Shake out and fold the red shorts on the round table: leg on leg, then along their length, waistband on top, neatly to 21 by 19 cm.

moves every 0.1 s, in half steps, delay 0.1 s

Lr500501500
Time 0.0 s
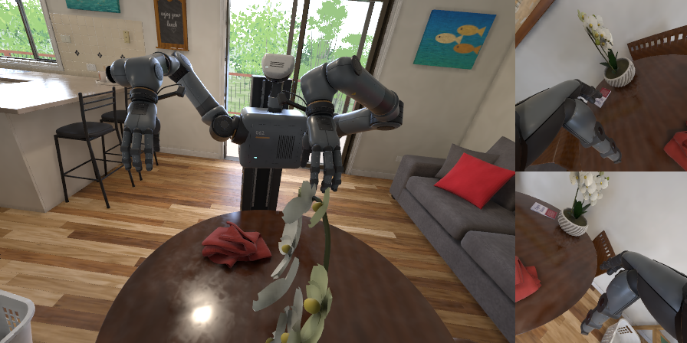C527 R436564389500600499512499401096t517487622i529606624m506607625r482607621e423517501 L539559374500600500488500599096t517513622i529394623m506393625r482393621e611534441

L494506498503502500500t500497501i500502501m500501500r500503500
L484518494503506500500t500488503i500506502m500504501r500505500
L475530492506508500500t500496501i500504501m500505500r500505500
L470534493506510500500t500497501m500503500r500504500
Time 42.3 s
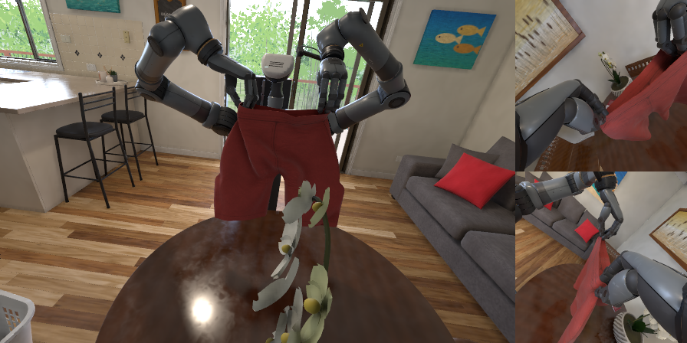C527 R495527400518598496597482482000t516543622i524553626m506553624r487548621e417527458 L549522406499598482506518598000t515452620i524444625m506444625r487452621e624518466

R508430431 L512430427e455480473
R498520512 L501518508
R488590573 L492588575
R488596573 L492594572
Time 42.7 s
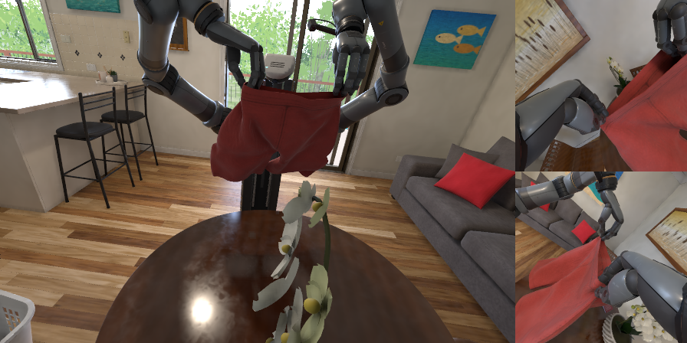C527 R497520389517598497597483482000t516543622i524553626m506553624r487548621e423523453 L550515396499599484506516598000t515452620i524444625m506444625r487452621e620517463

R498554509 L502556507
R507522448 L510522448
R509508427 L512508427
R505504441e527484471 L510502441
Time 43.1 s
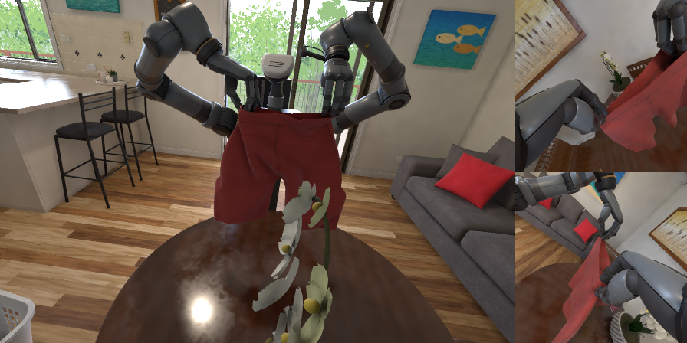C527 R497532392517598497597482482000t516543622i524553626m506553624r487548621e418528455 L550527398499598482506518598000t515452620i524444625m506444625r487452621e626521464

R500498472 L504498470
R498496490 L502496488
hold
L504500495500500500500
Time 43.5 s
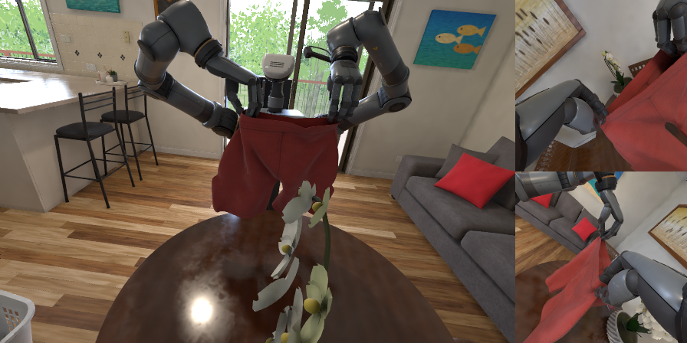C527 R497532386517598497597482482000t516543622i524553626m506553624r487548621e420527453 L550527392499598483506517598000t515452620i524444625m506444625r487452621e624522462

L504502495
hold
hold
hold
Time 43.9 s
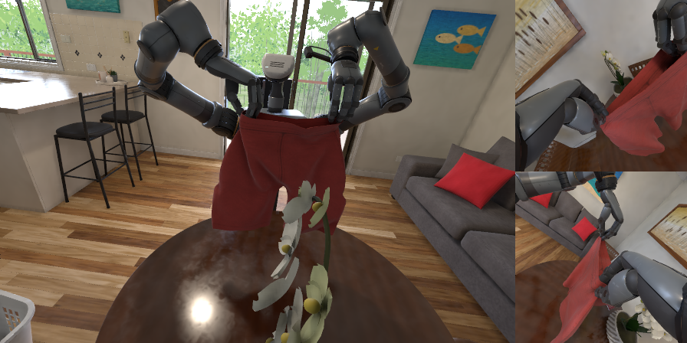C527 R497532385517598497597482482000t516543622i524553626m506553624r487548621e420527453 L551527392499599483506517598000t515452620i524444625m506444625r487452621e624522462

hold
hold
hold
hold
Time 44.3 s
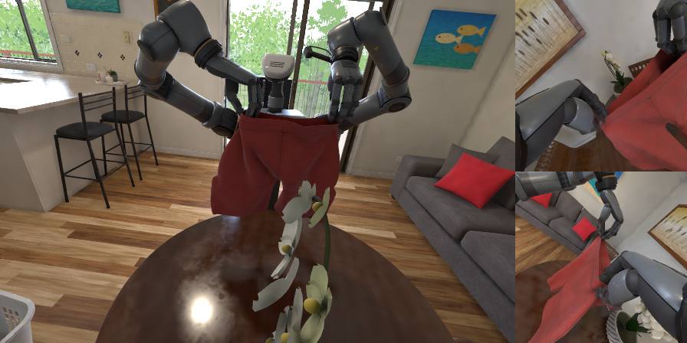C527 R497532385517598497597482482000t516543622i524553626m506553624r487548621e420527453 L551527392499599483506517598000t515452620i524444625m506444625r487452621e624522462

hold
hold
hold
hold
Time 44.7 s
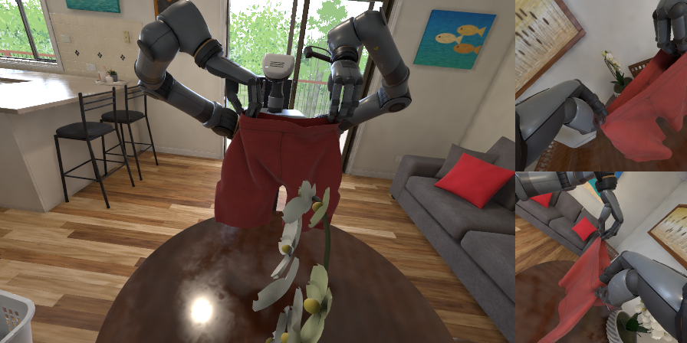C527 R497532385517598497597482482000t516543622i524553626m506553624r487548621e420527453 L551527392499599483506517598000t515452620i524444625m506444625r487452621e624522462

hold
hold
hold
hold
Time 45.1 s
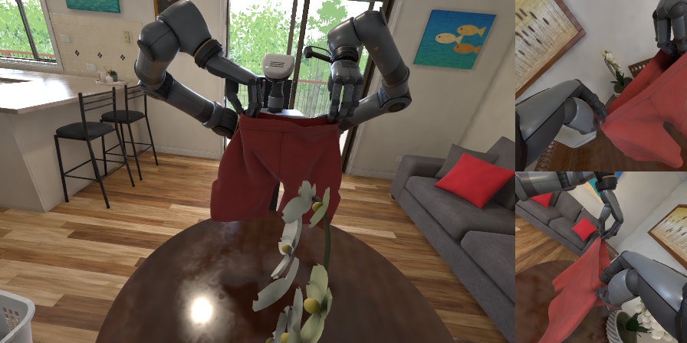C527 R497532385517598497597482482000t516543622i524553626m506553624r487548621e420527453 L551527392499599483506517598000t515452620i524444625m506444625r487452621e624522462

hold
hold
hold
hold
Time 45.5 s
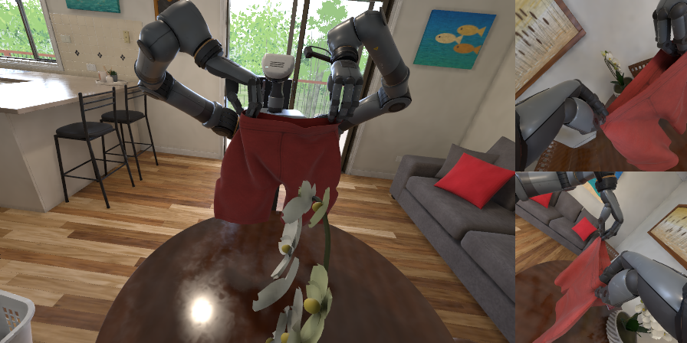C527 R497532385517598497597482482000t516543622i524553626m506553624r487548621e420527453 L551527392499599483506517598000t515452620i524444625m506444625r487452621e624522462

hold
hold
hold
hold
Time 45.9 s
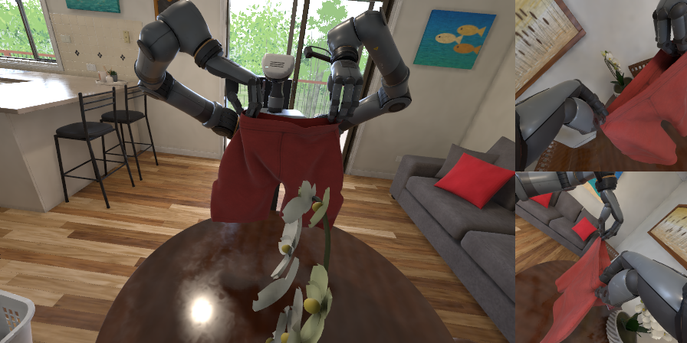C527 R497532385517598497597482482000t516543622i524553626m506553624r487548621e420527453 L551527392499599483506517598000t515452620i524444625m506444625r487452621e624522462

hold
hold
hold
hold
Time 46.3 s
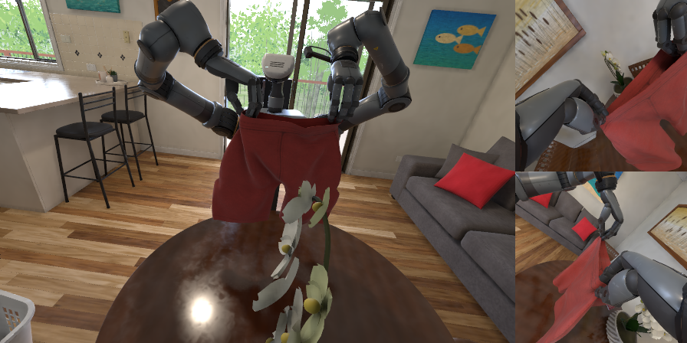C527 R497532385517598497597482482000t516543622i524553626m506553624r487548621e420527453 L551527392499599483506517598000t515452620i524444625m506444625r487452621e624522462

hold
hold
hold
hold
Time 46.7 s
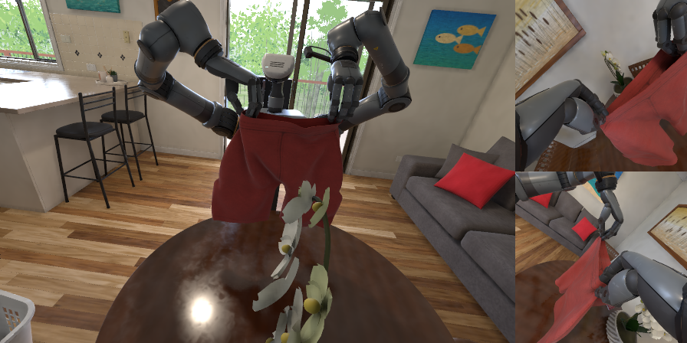C527 R497532385517598497597482482000t516543622i524553626m506553624r487548621e420527453 L551527392499599483506517598000t515452620i524444625m506444625r487452621e624522462

hold
hold
hold
hold
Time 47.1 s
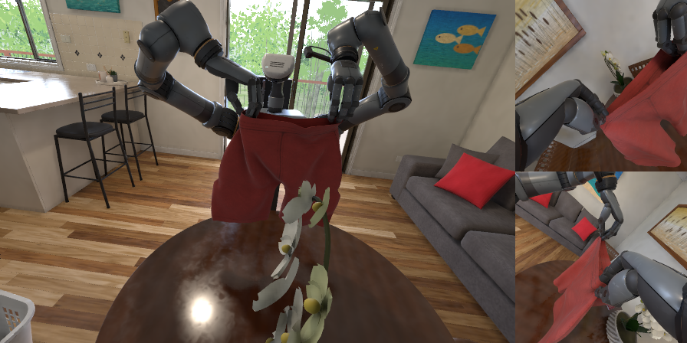C527 R497532385517598497597482482000t516543622i524553626m506553624r487548621e420527453 L551527392499599483506517598000t515452620i524444625m506444625r487452621e624522462

hold
hold
hold
hold
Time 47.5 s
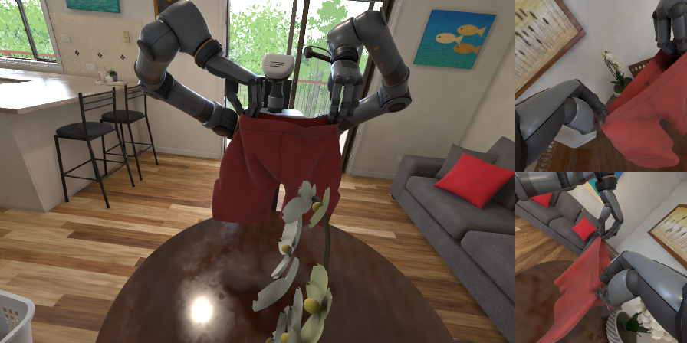C527 R497532385517598497597482482000t516543622i524553626m506553624r487548621e420527453 L551527392499599483506517598000t515452620i524444625m506444625r487452621e624522462

hold
hold
hold
hold
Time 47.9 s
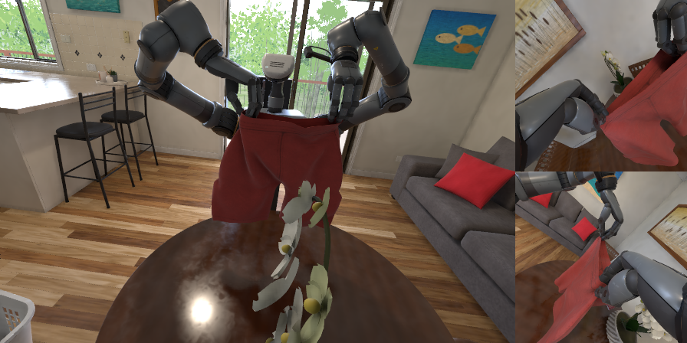C527 R497532385517598497597482482000t516543622i524553626m506553624r487548621e420527453 L551527392499599483506517598000t515452620i524444625m506444625r487452621e624522462

hold
hold
hold
hold
